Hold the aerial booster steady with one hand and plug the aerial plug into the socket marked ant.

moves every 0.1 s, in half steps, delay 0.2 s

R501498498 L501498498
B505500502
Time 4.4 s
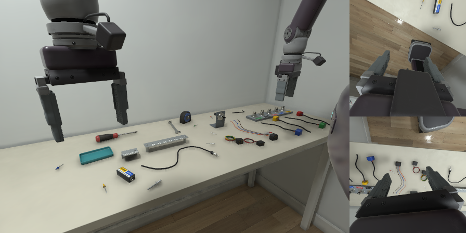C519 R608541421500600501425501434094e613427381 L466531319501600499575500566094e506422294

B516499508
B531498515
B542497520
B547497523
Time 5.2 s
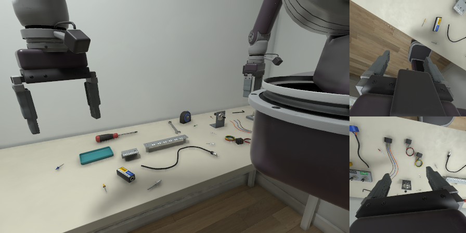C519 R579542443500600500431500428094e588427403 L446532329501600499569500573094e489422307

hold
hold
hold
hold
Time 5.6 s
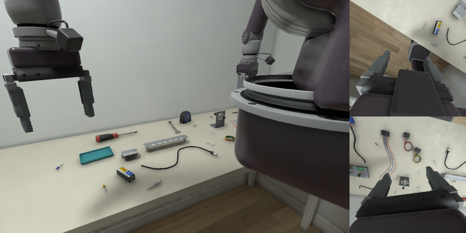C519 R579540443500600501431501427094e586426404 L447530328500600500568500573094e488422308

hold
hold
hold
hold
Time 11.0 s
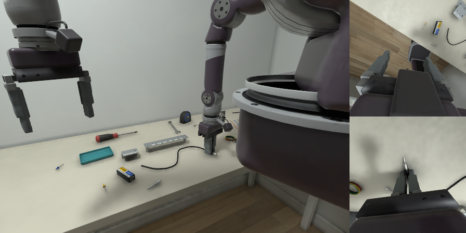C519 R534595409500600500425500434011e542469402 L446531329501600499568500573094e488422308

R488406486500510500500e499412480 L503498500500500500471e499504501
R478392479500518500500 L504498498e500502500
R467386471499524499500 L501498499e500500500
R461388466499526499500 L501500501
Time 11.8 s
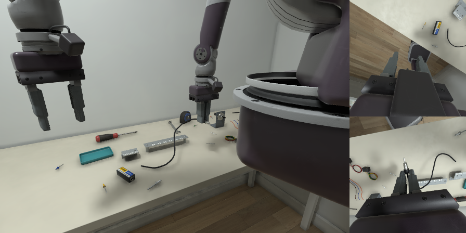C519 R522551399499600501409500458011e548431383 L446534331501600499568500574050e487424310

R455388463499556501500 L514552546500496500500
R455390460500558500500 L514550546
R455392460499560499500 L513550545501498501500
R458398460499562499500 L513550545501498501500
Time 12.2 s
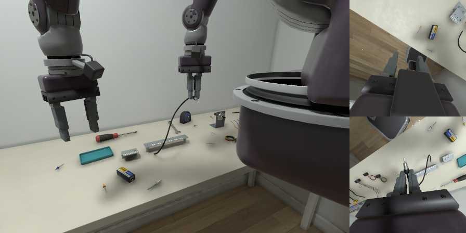C519 R512527391499600501400499497011e556418372 L449545341501600499566500575050e484432318

R464420466500564500500 L513550545501496501500
R475446471500566500500 L514550546
R485476475499568499500 L514550546501498501500
R492498479500570500500 L513550545501498501500
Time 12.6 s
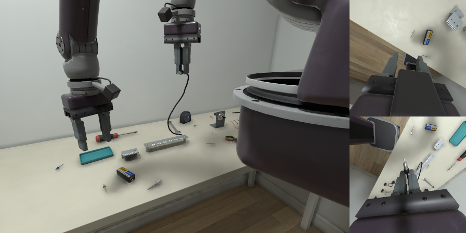C519 R505510383500600501410499544011e559414366 L451557351501600499564500577050e481441327

R497506480500572500500 L513550545503498500500
R499506480499570501500 L513548545503498500500
R498506482501562501500 L512542539501496501500
R498506484501554501500 L511538535
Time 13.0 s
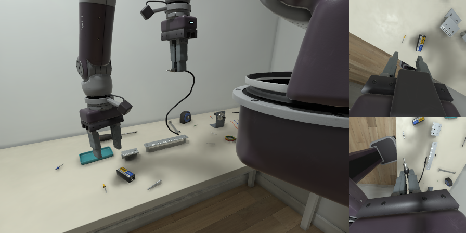C519 R503510379501600500446500584011e558414365 L453568361501600499563500578050e481452335

R500504489500542500500 L509528528
R500502492500528500500 L506518517
R501500496500514500500 L503508508
R503498497
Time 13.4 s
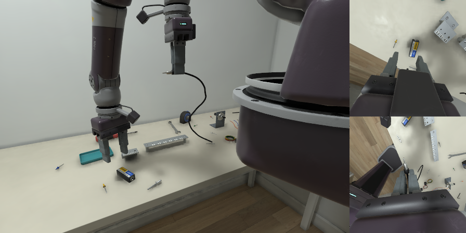C519 R502512376500600501475500597012e557415364 L455575367500600499562500578050e481458339

hold
R504498498500500500500
R503498500
hold
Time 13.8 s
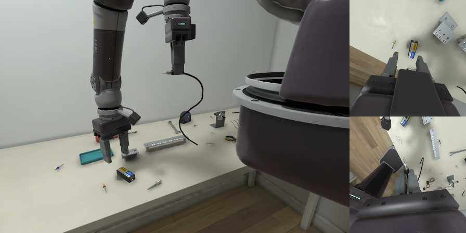C519 R502512376501600500477500597012e557415364 L455575367500600500562500578050e481459340

L503496500
hold
hold
hold
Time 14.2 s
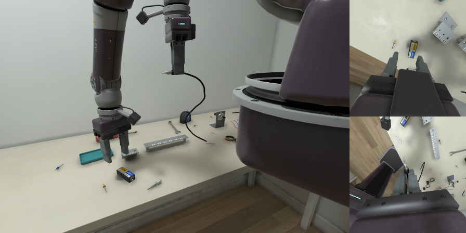C519 R502512376501600500477500597012e557415364 L455575367500600500562500578050e481459340

hold
hold
hold
hold
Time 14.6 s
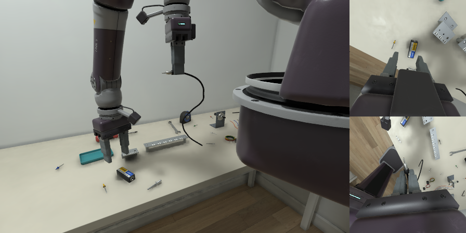C519 R502512376501600500477500597012e557415364 L455575367500600500562500578050e481459340

hold
hold
hold
hold
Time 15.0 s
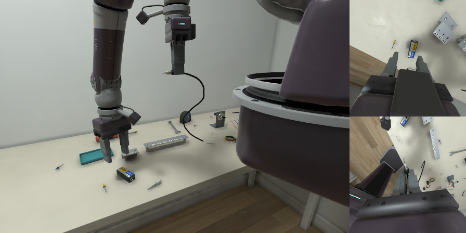C519 R502512376501600500477500597012e557415364 L455575367500600500562500578050e481459340

hold
hold
hold
hold
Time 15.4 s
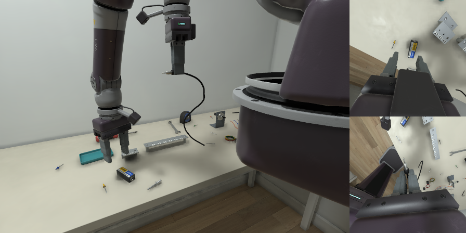C519 R502512376501600500477500597012e557415364 L455575367500600500562500578050e481459340

hold
hold
hold
hold
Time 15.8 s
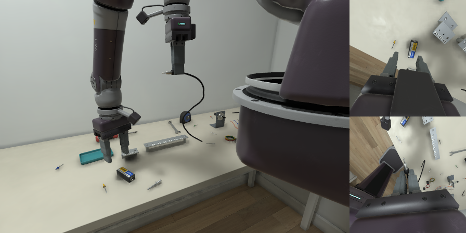C519 R502512376501600500477500597012e557415364 L455575367500600500562500578050e481459340

hold
hold
hold
hold
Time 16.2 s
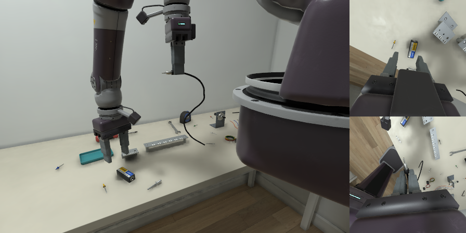C519 R502512376501600500477500597012e557415364 L455575367500600500562500578050e481459340

hold
hold
hold
hold
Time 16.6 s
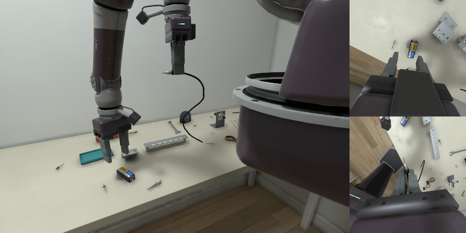C519 R502512376501600500477500597012e557415364 L455575367500600500562500578050e481459340

hold
hold
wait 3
R498522487494510503500 L504504501
R492548476486520506500 L504510504
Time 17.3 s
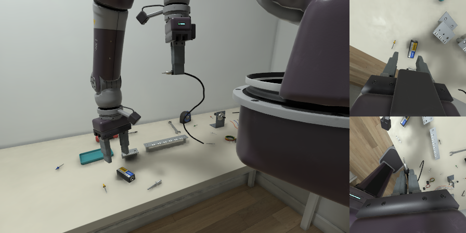C519 R502512376501600500477500597012e557415364 L455575367500600500562500578050e481459340

R486570468478526509500 L503514508
R483582459475532512500 L502518510
R483588457474534514500 L505520510501500501500
R483588457472534512500 L506520508
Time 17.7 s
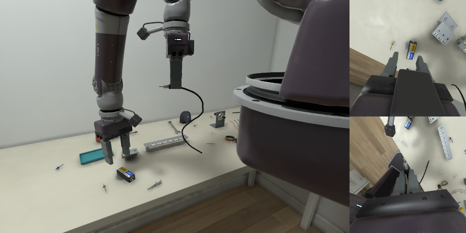C519 R499526369494599486496513599011e550420366 L455579369500600499562500578050e481462341

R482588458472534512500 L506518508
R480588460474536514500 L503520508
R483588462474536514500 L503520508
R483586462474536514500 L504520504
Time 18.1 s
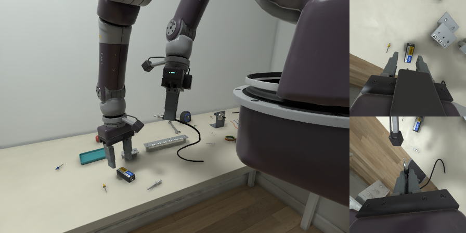C519 R495546360481593470518534592011e541433369 L456583371500600500562500578050e481467343

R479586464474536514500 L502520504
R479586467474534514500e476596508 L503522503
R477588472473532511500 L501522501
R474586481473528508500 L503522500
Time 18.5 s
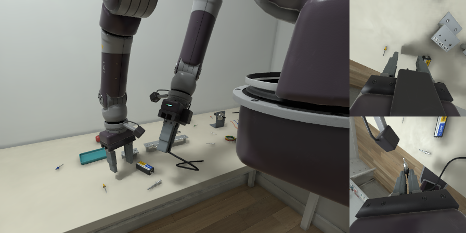C519 R490565352465584458537553576011e535453370 L456588372500600500562500578050e481472344

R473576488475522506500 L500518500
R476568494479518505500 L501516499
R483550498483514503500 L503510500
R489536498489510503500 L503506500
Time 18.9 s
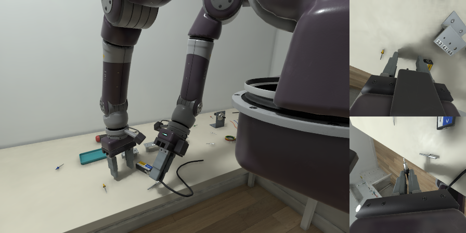C519 R484583349455574450546567558011e530474373 L456593372500600500562500578050e481476344

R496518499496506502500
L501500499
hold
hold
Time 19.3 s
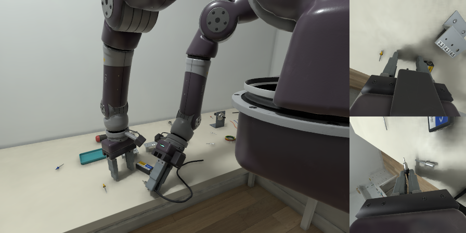C519 R482588349452571449548570552011e529481374 L456594372500600500562500578050e481477344

R507498501500508500500 L503476500
R514496502500518500500 L506454500
R520492502499526501500 L522450509500498500500
R523494502500530500500 L542460523
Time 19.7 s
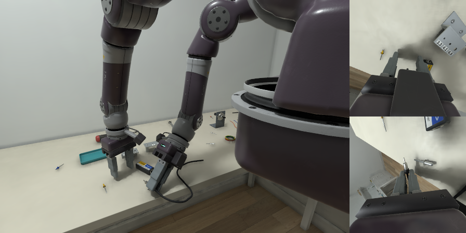C519 R483588349449571452552570549011e530480373 L456590372500600500562500578050e481472344

R519496504500526500500 L559478534499498499500
R514498502500516500500 L565498539500496497500
R507498501500508500500 L548526528
L523546513e506540520
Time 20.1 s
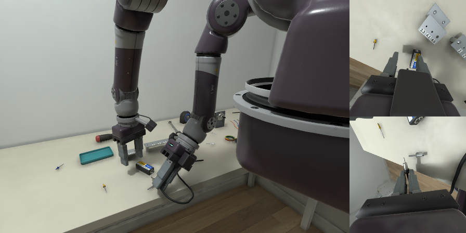C519 R487587350441571461559571538011e533478370 L467585379500600500560500580050e489468348

L507544504e498538514
L503532500
L503518497
hold
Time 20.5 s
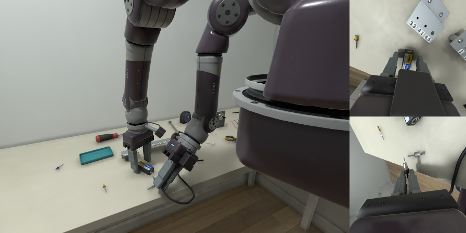C519 R487587350441571462560571538011e533478369 L470594381501600500560500580050e489476351

L501498499
hold
hold
L500502500
L500506503500502503500
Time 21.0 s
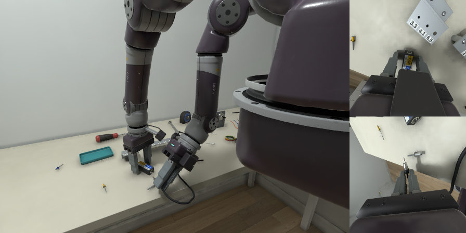C519 R487587350440571462560571538011e533478369 L470595381501600500560499580050e489476351

hold
hold
hold
hold
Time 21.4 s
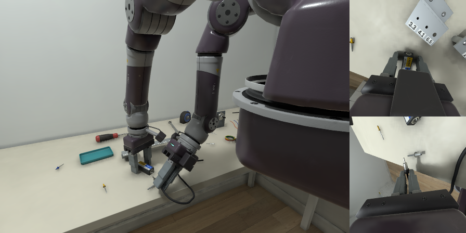C519 R487587350440571462560571538011e533478369 L470596381500600500561500580050e489477352

L501498499500500500460
L501498499500500500460
L501498499500500500460
L503498500500500500490
L503498500500500500490
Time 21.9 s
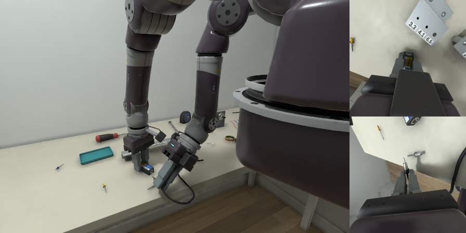C519 R487587350440571462560571538011e533478369 L470596381500600500561500580024e489477352

L501498499500500500490
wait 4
L500488497500502500500
L496480496500508500500
L487480490500520500500
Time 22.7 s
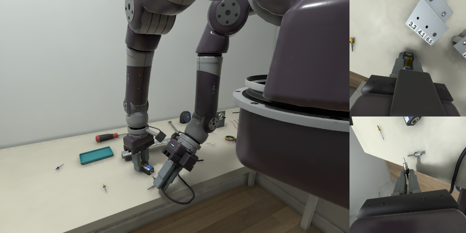C519 R487587350440571462560571538011e533478369 L470595381500600500561500579024e489476351

R497500500 L481486485499530501500
R479504508 L478488482499536501500
R459508514501502501500 L478490482500536500500
R452510516 L483492486500528500500
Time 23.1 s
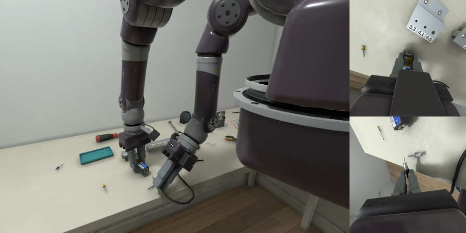C519 R485587350440571462560571538011e532479370 L466592378500600500576500565024e487473349

R455510515 L490494490499516501500
R473504511 L497496494499508501500
L501496499500502500500
hold
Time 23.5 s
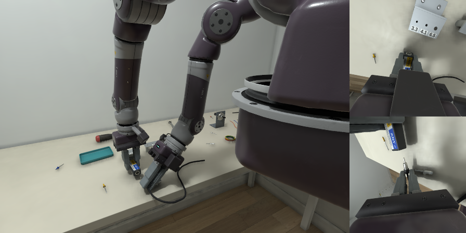C519 R476589354440571463560571538011e530482371 L463591376500600500585500553024e485473348

hold
hold
hold
R497494506
R493488510 L501498499
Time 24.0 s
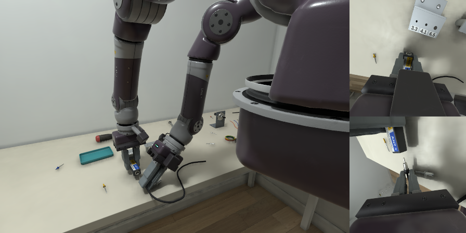C519 R476589354440571463560571538011e530482371 L463591376500600500585500553024e485472348

R490490513
R492496512
R497498509
hold
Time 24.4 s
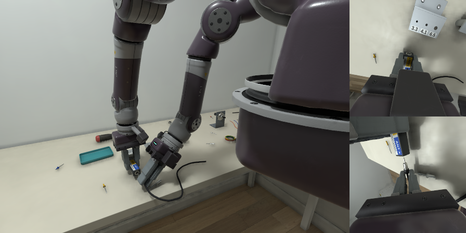C519 R474588356440571463560571538011e530482373 L463591376500600500585500553024e485472348

hold
hold
R500498500
R496498502
R495498506
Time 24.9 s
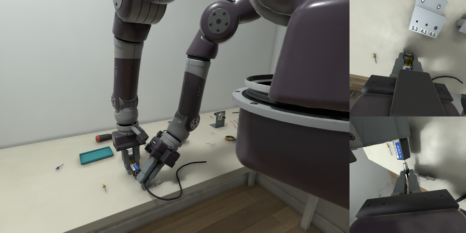C519 R473588357440571463560571538011e530482373 L463591376500600500585500553024e485472348

R495498509
R495498511
R495498514
R492498517
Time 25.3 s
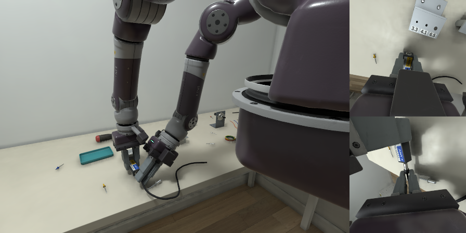C519 R472588358440571463560571538012e529482374 L463591377499600501585500553024e485472348

R491498519
R492498514
R493498510
R493496510
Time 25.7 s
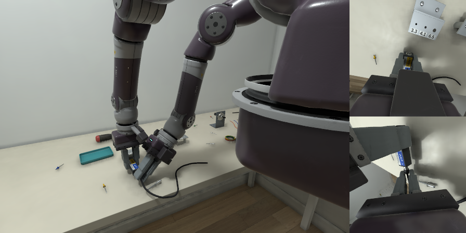C519 R470588361440571462560571538012e529483376 L462590377499600502585500553024e485472348

R493496510
R493496513
R492498514
R490496513
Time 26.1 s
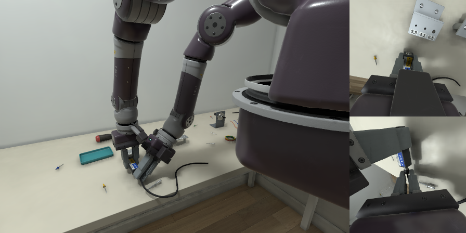C519 R470588362441571462560571538012e529483377 L462590378498600502585500553024e485472348

R489496514
R491496516
R492496514
R490496513
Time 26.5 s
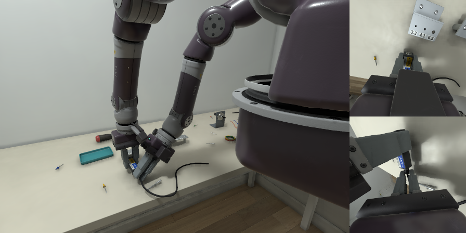C519 R469588363441571462560571538012e529483377 L462590378498600502585500553024e485472348

R492496512
R493496510
hold
hold
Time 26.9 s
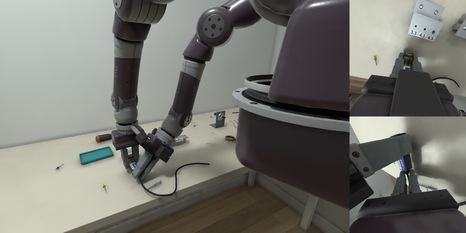C519 R469588364441571462560571538012e528483378 L462590378498600502585500553024e485472348

R500496500
R505496491
R508496488
R507496487
R505496491
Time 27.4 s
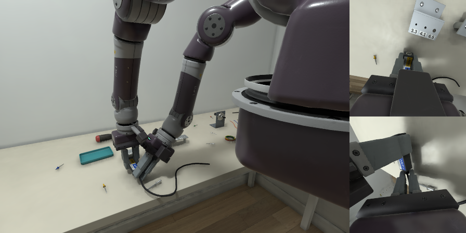C519 R470588362440571463560571538012e529483376 L463590377499600501585500553024e485472348

hold
hold
R504498496500500500511
hold
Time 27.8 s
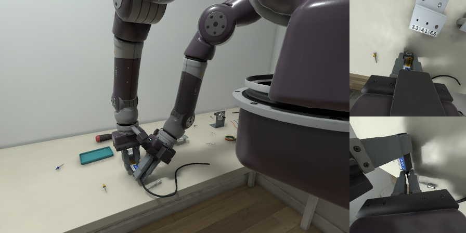C519 R470588361440571463560570537012e529482376 L463591376500600499585500553024e485472348

R503498497
hold
R511490497
R527478495
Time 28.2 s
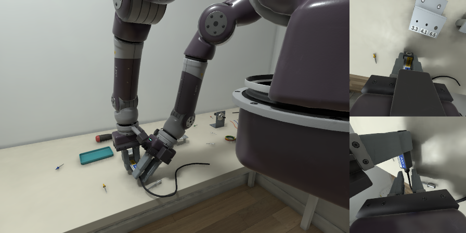C519 R470588361440571463560570537023e529482375 L463591376500600500585500553024e485473348

R541464486 L503500500
R553454473 L503508500
R557448463 L501514499
R555448459 L501520499
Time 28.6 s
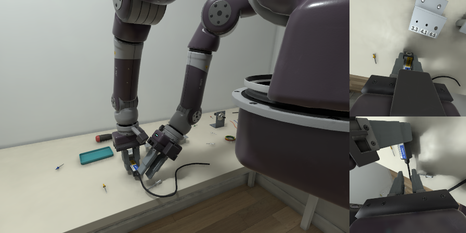C519 R478581358440571464560570537023e532474374 L463592376500600500585500553024e485474348

R548456463 L501520499
R535470475 L500514500
R519484485 L501506499
R510494493
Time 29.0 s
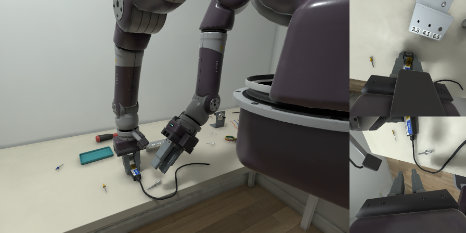C519 R488572351439571464560570537023e537463369 L463596376500600500585500553024e485478348

hold
hold
L501504499501500501526
hold
hold
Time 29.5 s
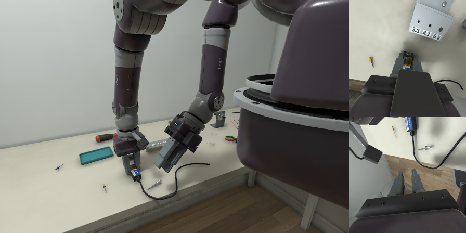C519 R489571350440571463560570537023e537463369 L463596376500600500585500553024e485478348

L501498501
L501494501
L501478499
L501458499
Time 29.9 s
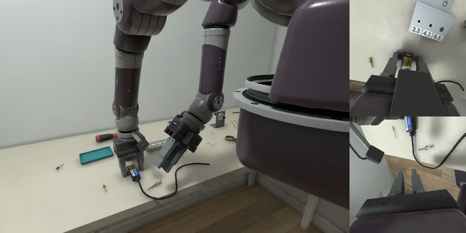C519 R489571350440571463560570537023e537462369 L463596376500600500585500553050e485478348

L501440499
L504428498
L503422500
L501424499
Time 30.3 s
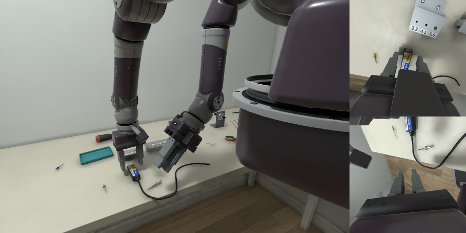C519 R489571350440571463560570537023e537462369 L463586376500600500585500553050e486467347

L501442499
L501464499
L501482499
hold
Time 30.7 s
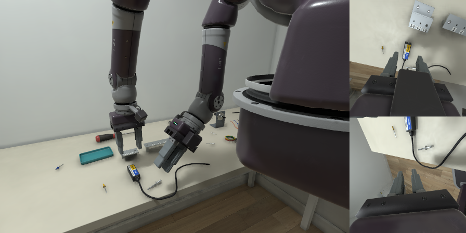C519 R489571350440571463560571537023e537463369 L463573376499600501585500553050e487456345

hold
hold
hold
hold
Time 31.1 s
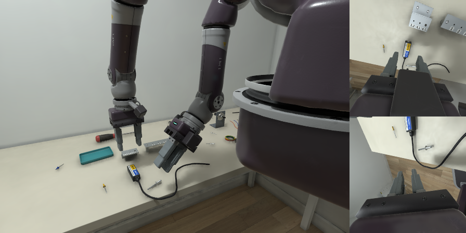C519 R489571350440571463560570537023e537462369 L463571376500600500585500553050e487456344

hold
hold
hold
hold
